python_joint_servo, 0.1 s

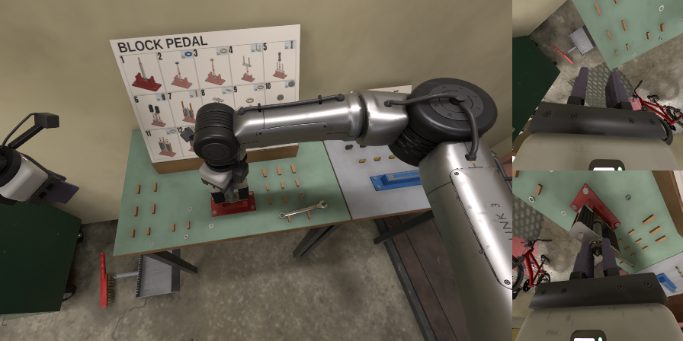R joints 94 15 -97 100 92 -84 30, 469 18 142, 0 0 -100, 81 -58 0, 17. L joints 92 70 -85 115 92 -86 5, 470 345 202, 13 -11 -99, -65 -76 0, 31. Torso joints 273. Base. Head -8 60. Camera 225 -10 606, 49 -7 -87, -14 -99 0
right.servo_j([1.634, 0.258, -1.691, 1.746, 1.613, -1.460, 0.531])
right.gripper.move(0.017)
left.servo_j([1.600, 1.215, -1.483, 2.008, 1.613, -1.498, 0.094])
left.gripper.move(0.031)
torso.move(0.273)
base.move(0.000, 0.000, 0.000)
head.move(-0.144, 1.049)

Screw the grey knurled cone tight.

right.servo_j([1.638, 0.253, -1.702, 1.735, 1.615, -1.442, 1.022])
right.gripper.move(0.000)
left.servo_j([1.598, 1.215, -1.485, 2.004, 1.609, -1.496, 0.090])
torso.move(0.276)
